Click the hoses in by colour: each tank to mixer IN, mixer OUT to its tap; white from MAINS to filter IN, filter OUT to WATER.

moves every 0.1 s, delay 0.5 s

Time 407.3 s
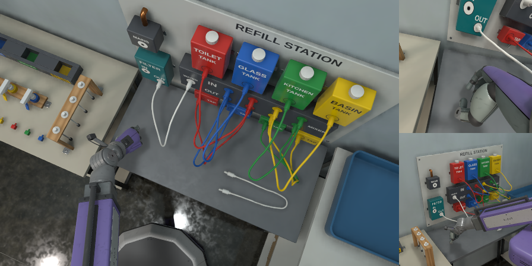C576 R427810320470594517569509571008t518529604i518567605m506536587r491532578l482532570e428750267

R538509476498486500500
R544507475498488500500
R551505474498489500500
R559503472498491501500
R562501472498494500500
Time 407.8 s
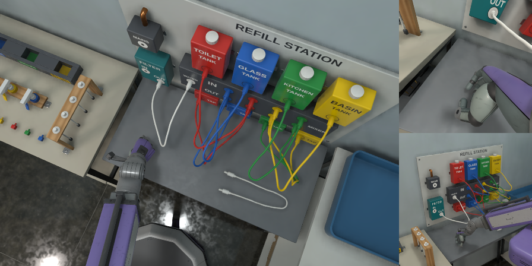C576 R438817309462592504544515589008t518529604i518567605m506536587r491532578l482532570e446755260

R565499469499496500500
R565499468499497499500
R565498469501498499500
R564497473502499499500
R563495480503499499500
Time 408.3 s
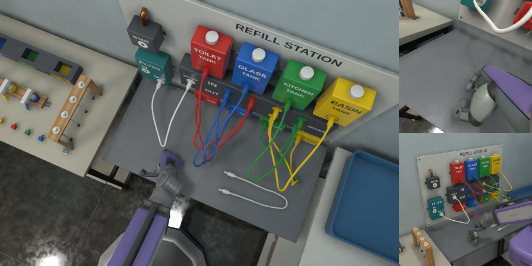C576 R464820296461592495528517594008t518529604i518567605m506536587r491532578l482532570e471757252

R564493488503499499500
R561493499504500501500
R557494507505500503500
R548497511505500505500
R538499511504500506500
